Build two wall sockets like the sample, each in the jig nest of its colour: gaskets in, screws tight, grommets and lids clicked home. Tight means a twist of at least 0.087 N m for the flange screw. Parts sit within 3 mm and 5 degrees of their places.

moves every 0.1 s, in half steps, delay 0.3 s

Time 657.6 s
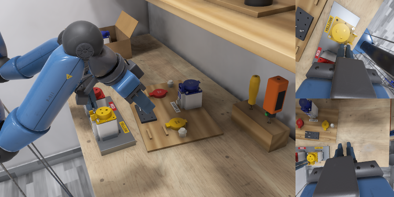C532 R491591382546585527551500414015e405595362 L441625434515597481423500436008e358595462

L500508500
L500500500
hold
hold
hold
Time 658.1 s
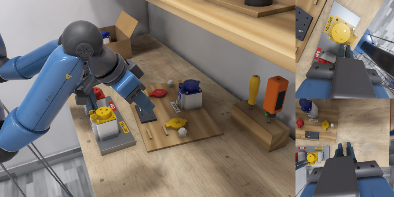C532 R490591382546585527551500414015e405595362 L441627435515597481423500436008e358595462

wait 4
L502502501
L501502503
L499502502
L497502501
L496502500
L497504498
hold
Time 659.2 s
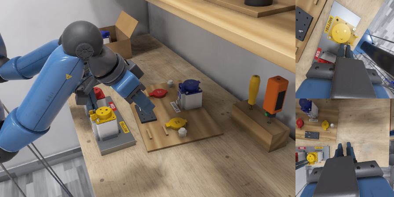C532 R490591382546585527551500414015e405595362 L441627435515597481423500436008e358595462

L499504497
L501504498
L502504501
L501506503
hold
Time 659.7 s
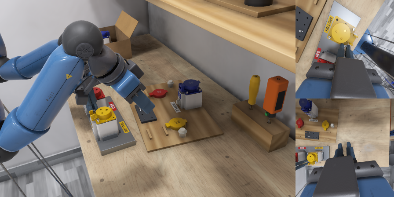C532 R490591382546585527551500414015e405595362 L441627434516597481423500436008e357595462

L499506502
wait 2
L502500501500500500500
hold
L500500500
hold
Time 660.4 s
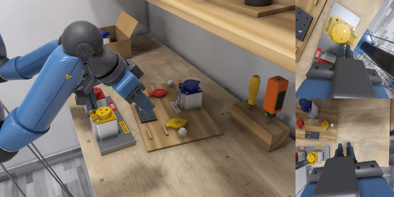C532 R490591382546585527551500414015e405595362 L441627434516597481423500436008e358595462

hold
L500500500500500500509
hold
hold
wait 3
L499488502
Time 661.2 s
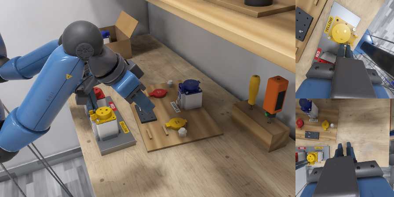C532 R490591382546585527551500414015e405595362 L441627435516597481423500436010e358595462

L497470501
L513464513
L540472535
L560496552498502499500
L573524562
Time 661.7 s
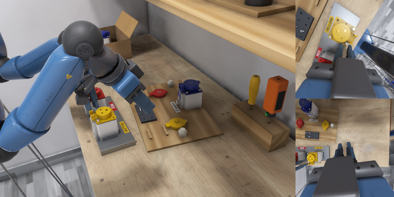C532 R490591382546585527551500414015e405595362 L441624435516597481423500436017e358595461

L577540566499500497500
L578542569499500497500
L576542568499500497500
L576542568499500497500
L574542564499500497500
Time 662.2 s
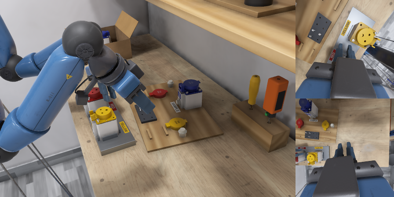C532 R491591382546585527551500414015e405595362 L457626449516597479423500437017e371594461

L569540560499500497500
L558534551499500497500
L543524537
L525512521
L509504508
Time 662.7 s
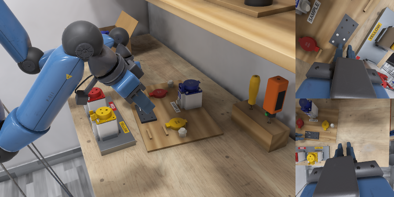C532 R490591382546585527551500414015e405595362 L477637467517596478422499437017e388590466

hold
hold
hold
hold
L500514500498500499500
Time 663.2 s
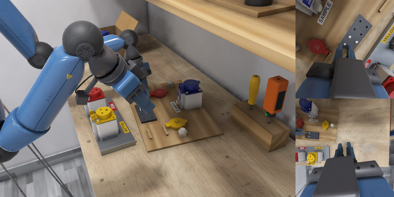C532 R490591382546585527551500414015e405595362 L483641472518596477422500437017e394588469

L500526500498498499500
L497528501
L497524501
L500514500
hold
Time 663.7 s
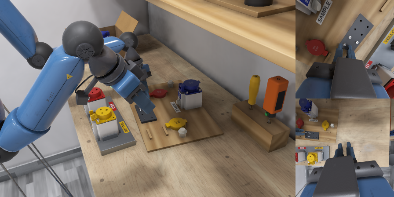C532 R491591382546585527551500414015e405595362 L483644472519595477423500437017e394588469

hold
hold
L500500500500500500490
hold
hold
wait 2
